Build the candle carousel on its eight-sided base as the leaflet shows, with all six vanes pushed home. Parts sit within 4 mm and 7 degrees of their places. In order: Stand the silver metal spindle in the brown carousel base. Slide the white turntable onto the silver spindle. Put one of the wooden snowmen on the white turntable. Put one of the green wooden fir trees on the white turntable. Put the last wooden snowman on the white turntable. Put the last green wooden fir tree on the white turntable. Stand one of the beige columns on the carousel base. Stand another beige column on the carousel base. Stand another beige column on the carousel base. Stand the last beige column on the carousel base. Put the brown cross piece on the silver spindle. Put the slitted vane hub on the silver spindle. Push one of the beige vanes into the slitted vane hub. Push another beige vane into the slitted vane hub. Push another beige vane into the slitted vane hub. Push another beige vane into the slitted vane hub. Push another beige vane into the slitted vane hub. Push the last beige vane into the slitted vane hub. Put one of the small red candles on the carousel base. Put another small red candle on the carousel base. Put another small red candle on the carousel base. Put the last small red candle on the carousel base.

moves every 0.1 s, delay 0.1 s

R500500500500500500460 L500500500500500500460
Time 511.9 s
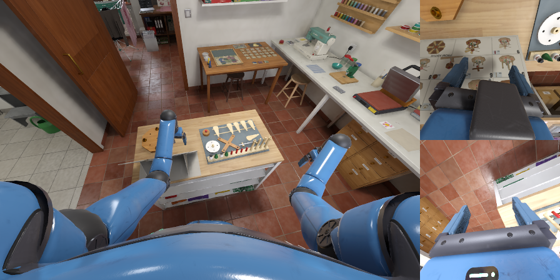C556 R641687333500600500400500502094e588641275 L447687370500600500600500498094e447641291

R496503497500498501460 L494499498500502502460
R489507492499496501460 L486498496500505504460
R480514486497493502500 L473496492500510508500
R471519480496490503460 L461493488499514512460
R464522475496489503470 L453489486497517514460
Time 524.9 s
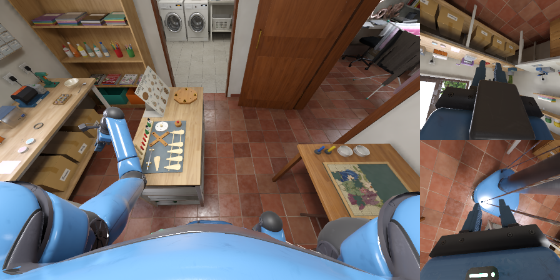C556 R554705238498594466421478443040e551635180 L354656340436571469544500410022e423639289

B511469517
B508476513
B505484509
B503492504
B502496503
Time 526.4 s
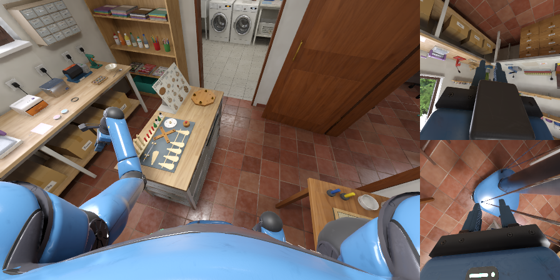C555 R555705239499594466420478443040e552635181 L355656340437571469544500410022e425639290

B531439562
B531440561
B530441559
B529444557
B527448553
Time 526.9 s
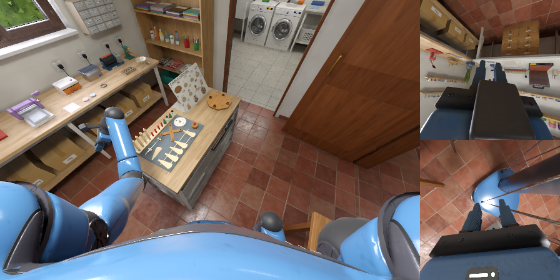C556 R554705239498594466421478443040e551635180 L354655340436571469544500410022e423639290

B524453548
B520458543
B517465536
B513472528
B509480520
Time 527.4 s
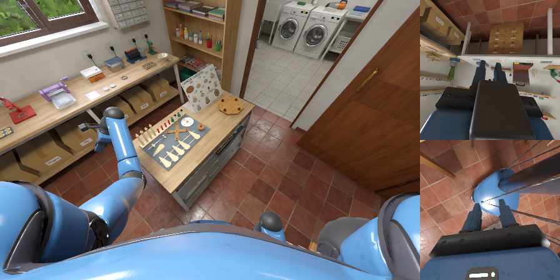C556 R554705238498594466421478443040e550635180 L354655340436571469544500410022e423639289

B505488512
hold
hold
hold
hold
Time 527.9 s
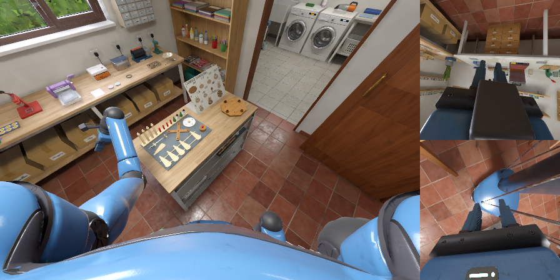C556 R555705239498594466420478443040e552635180 L355656340437571469544500410022e424639289

hold
hold
hold
hold
hold
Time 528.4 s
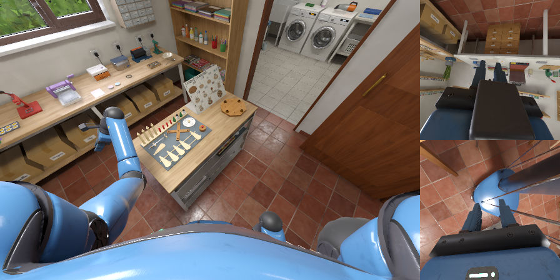C556 R554705239498594466421478443040e551635180 L354656340436571469544500410022e424639289

hold
B501499501
B504496502
B507492504
B511489506
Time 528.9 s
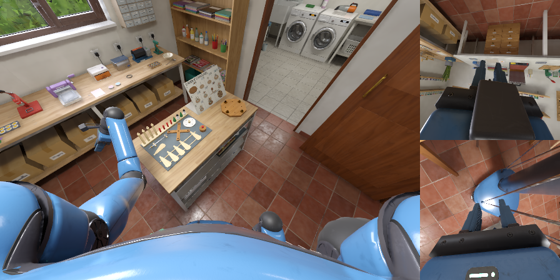C555 R555705239499594466420478443040e552635181 L355656340437571469544500410022e425639290

B514486508
B518482510
B521479512
B524476514
B526473516
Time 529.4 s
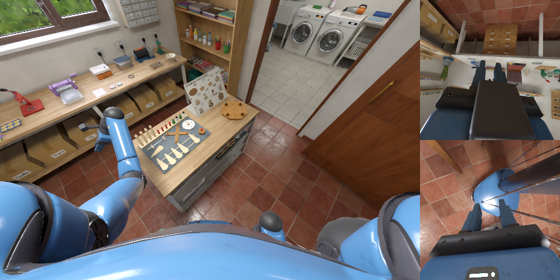C556 R555705239499594466421478443040e550635179 L355656340437571469544500410022e423639289

B529470517
B532468519
B534466520
B536464521
B538462522
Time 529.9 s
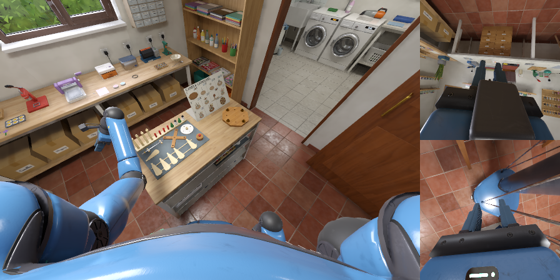C556 R554705239498594466421478443040e552635180 L354656340437571469544500410022e424639290

B540460524
B542459524
B543458525
B543457525
B544456525
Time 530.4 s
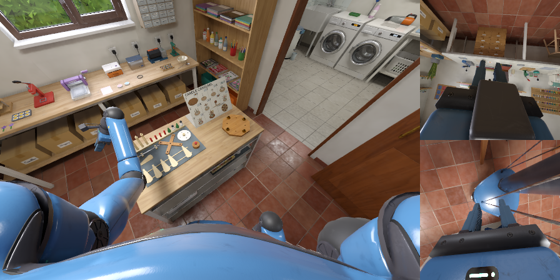C556 R554705239498594466421478443040e551635180 L354656340437571469544500410022e424639289

B544456526
B544456526
B544456525
B544457525
B543458525
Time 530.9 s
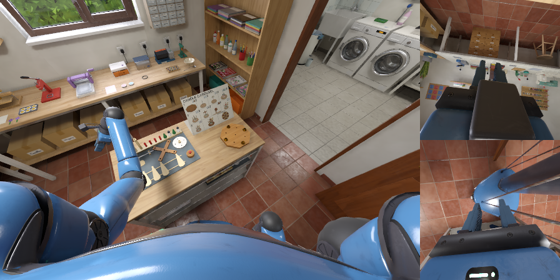C556 R554705239498594466421478443040e551635180 L354656340436571469544500410022e424639289

B541459524
B540460524
B538462523
B537463521
B534465520
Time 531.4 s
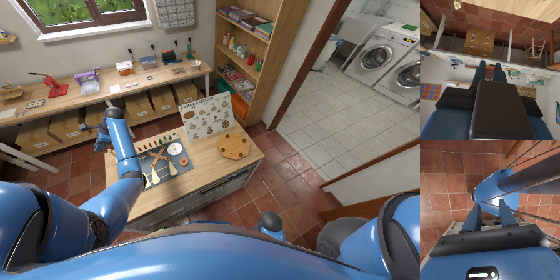C556 R554705239498594466421478443040e551635180 L354656340436571469544500410022e424639289

B532468519
B529471517
B527473515
B524475514
B521479513
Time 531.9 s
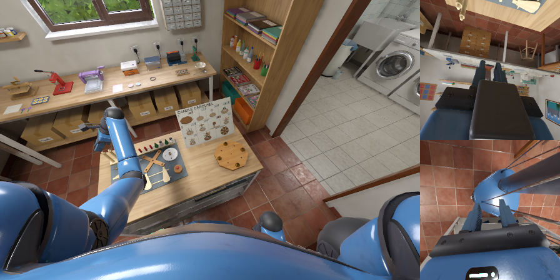C556 R554705238498594466421478443040e551635180 L354656340436571469544500410022e424639289

B517482511
B514485508
B511489506
B508493504
B504496503
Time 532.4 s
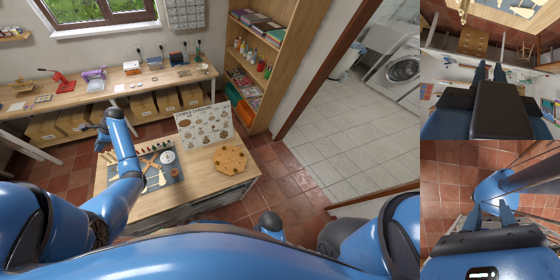C556 R554705238498594466421478443040e551635180 L354656340436571469544500410022e423639289

hold
hold
hold
hold
hold
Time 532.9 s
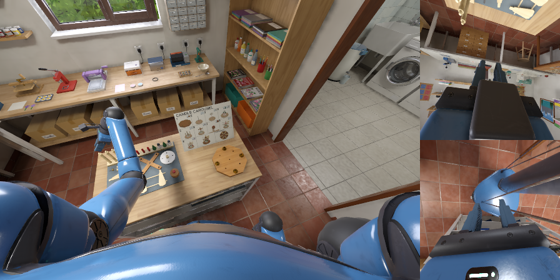C556 R554705239498594466421478443040e552635180 L355656340437571469544500410022e424639290

hold
R500501500 L500501500
R500504500e500504500 L500504500e500504500
R500509500e500510500 L500509499e500510500
R500514500e500515500 L500514500e500515500
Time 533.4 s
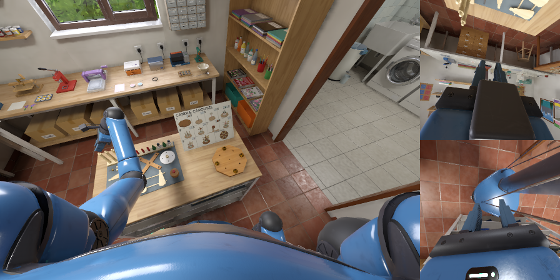C556 R554705239498594466421478443040e552635180 L355656340437571469544500410022e424639289

R500518500e500518500 L500518500e500518500
R500523500e500520500 L500522500e500520499
R500525500e500521501 L500525500e500521499
R500522500e500521500 L500523500e500521500
R500521500e500521500 L500521500e500521500
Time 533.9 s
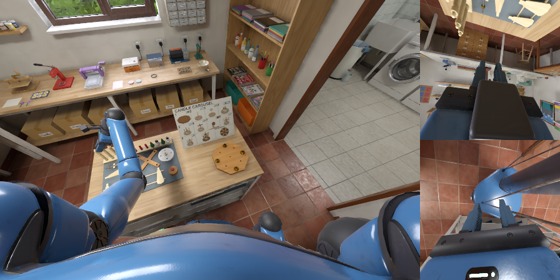C556 R554707239498594466421478443040e552635180 L354658340437571469544500410022e424639289

R500521500e500521500 L500520500e500521500
R500521500e500521500 L500520500e500521500
R500519500e500520499 L500519500e500521500
R500519500e500520500 L500520500e500520500
R500519500e500520500 L500519500e500520500
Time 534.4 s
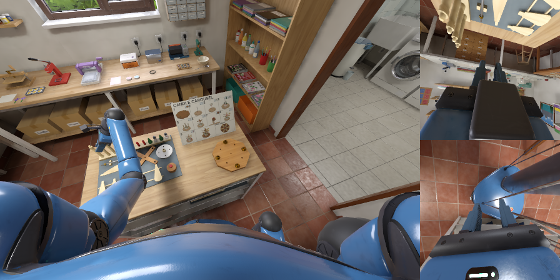C556 R554707239498594466421478443040e552635180 L354658340436571469544500410022e424639289

R500520500e500520500 L500520499e500520500
R500519500e500520500 L500519500e500520500
R500520500e500520500 L500519500e500520500
R500520500e500520500 L500520500e500520500
R500520500e500520500 L500520500e500520500
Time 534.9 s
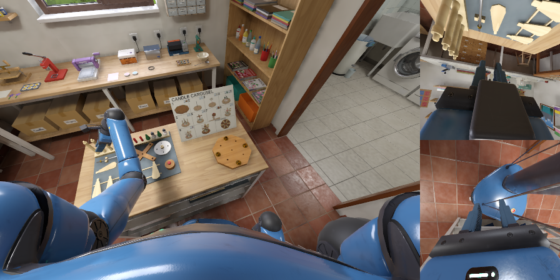C556 R554707239498594466421478443040e552635180 L354658340437571469544500410022e424639289

R500519500e500520500 L500519500e500520500
R500519500e500520500 L500519500e500520500
R500519499e500520500 L500519500e500520500
R500520499e500520500 L500520500e500521500
R500521500e500521500 L500520500e500521500
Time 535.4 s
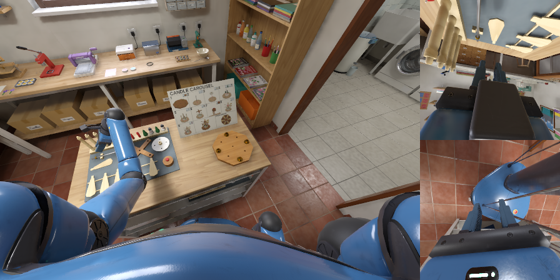C556 R554707239498594466421478443040e552634180 L354657340436571469544500410022e424638289

R500518500e500521500 L500518500e500521500
R500514500e500519499 L500514500e500519501
R500508500e500512499 L500508500e500512501
R500503500 L500503499
hold
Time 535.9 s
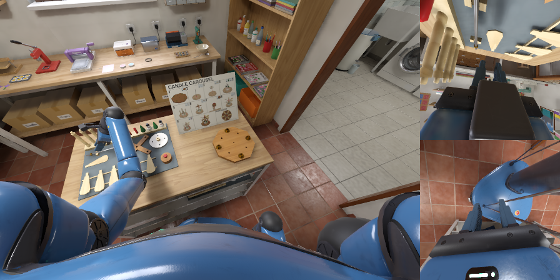C556 R554705239498594466421478443040e552635180 L354655340436571469544500410022e424639289

hold
hold
L496506505500501500500
L491513510500502500500
L486519515500503500500
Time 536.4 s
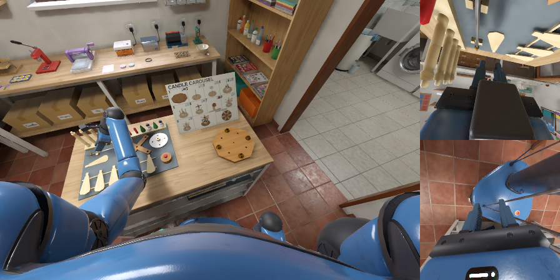C556 R554705239498594466421478443040e552635180 L352658342436571470542500409022e423638290

L483523517500505500500
L486519515
L491513510501503500500
L495506506
L498503502
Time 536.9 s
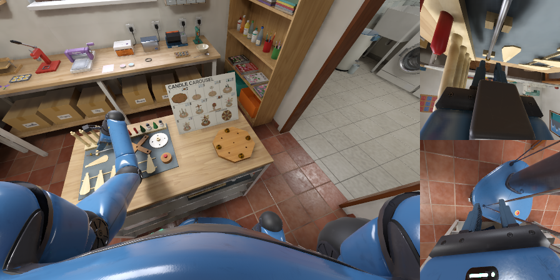C556 R554705239498594466421478443040e552635180 L346667349434571474537500407022e420635293

hold
hold
hold
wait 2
L500505500
L500510500
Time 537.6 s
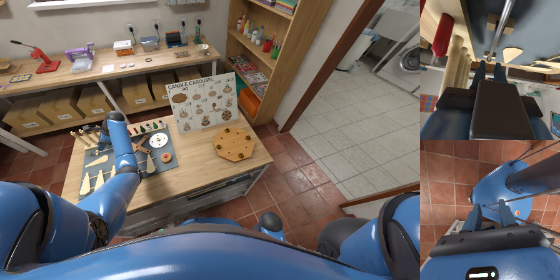C556 R554705239498594466421478443040e552635180 L346668349434571474537500407022e420635293

L500514500
L500516500
L500514500
L500511500
L500506500
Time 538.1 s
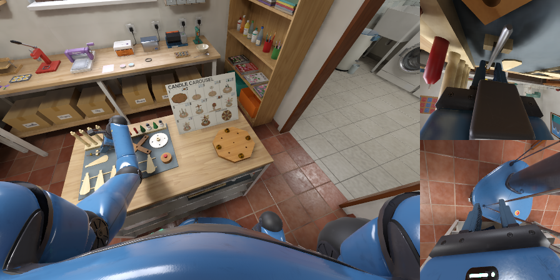C556 R554705239498594466421478443040e552635180 L346676349434571474537500407022e420635293

hold
hold
L500500500499500500478
hold
hold
hold
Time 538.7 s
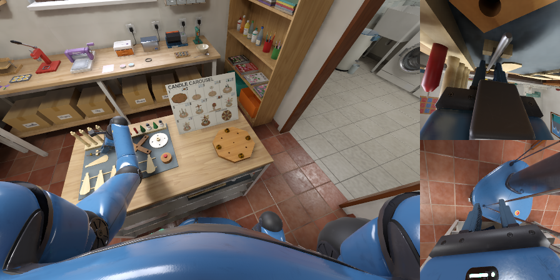C556 R554705239498594466421478443040e552635180 L346676349434571474537500407015e420635293

hold
hold
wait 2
L500493500
L501486500501500499500
L508481501503501498500
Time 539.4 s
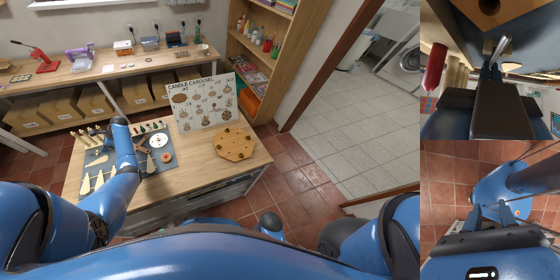C556 R554705239498594466421478443040e552635180 L346674349435571474537500407007e420635293

L518479502504502498500
L531479504507503497500
L543482505509504495500
L550484505510505493500
L552486506511505492500
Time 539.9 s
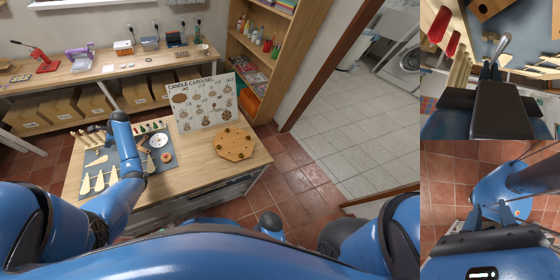C556 R554705239498594466421478443040e552635180 L362664351439578487532509406007e428641287

L553489507512505492500
L553490507512506491500
L554490507513506490500
L554490508513506490500
L555491508513506490500
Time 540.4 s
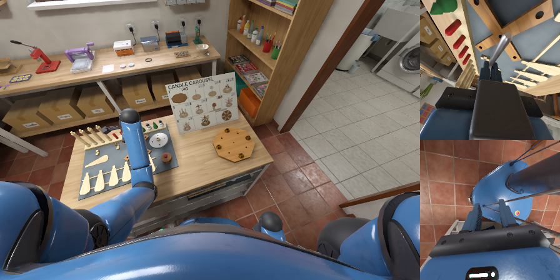C556 R554705239498594466421478443040e552635180 L391658355452587513524527407007e437647279

L555490508513506489500
L555490508513506488500
L555490507512506488500
L555490507511506488500
L556491507510506488500
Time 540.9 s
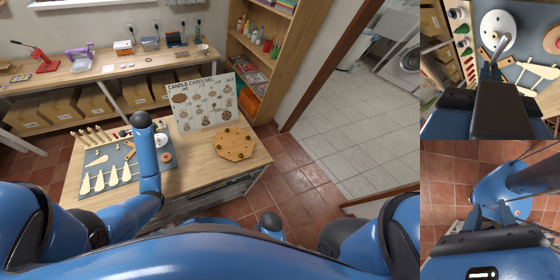C556 R554705239498594466421478443040e552635180 L421652359473588539521545413007e444650274

L556491507509506488500
L556492507508506487500
L556493506507506487500
L556493505506506487500
L557494505504506487500
